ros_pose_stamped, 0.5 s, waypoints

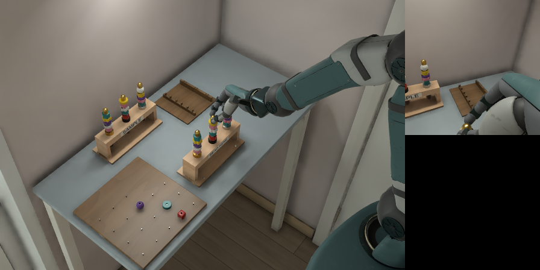R 569 59 168, 34 48 -81, 82 -58 0, 2, tips 15 34 124, 16 59 125, 7 44 66. Base. Camera -91 673 1090, 51 -44 -74, -64 -76 2
pose: {position: {x: 0.5692, y: 0.0592, z: 0.1681}, orientation: {x: -0.845, y: -0.437, z: -0.276, w: 0.141}}
gripper: {position: 0.0020}
thumb: {thumb_x: 0.0152, thumb_y: 0.0343, thumb_z: 0.1240}
index: {index_x: 0.0157, index_y: 0.0590, index_z: 0.1252}
middle: {middle_x: 0.0068, middle_y: 0.0437, middle_z: 0.0662}
base: {forward: 0.0000, left: 0.0000, turn_left: 0.000}

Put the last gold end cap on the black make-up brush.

pose: {position: {x: 0.5694, y: 0.0590, z: 0.1670}, orientation: {x: -0.845, y: -0.436, z: -0.276, w: 0.140}}
gripper: {position: 0.0070}
thumb: {thumb_x: 0.0154, thumb_y: 0.0310, thumb_z: 0.1240}
index: {index_x: 0.0157, index_y: 0.0621, index_z: 0.1253}
middle: {middle_x: 0.0068, middle_y: 0.0437, middle_z: 0.0682}
base: {forward: -0.0003, left: 0.0000, turn_left: 0.000}
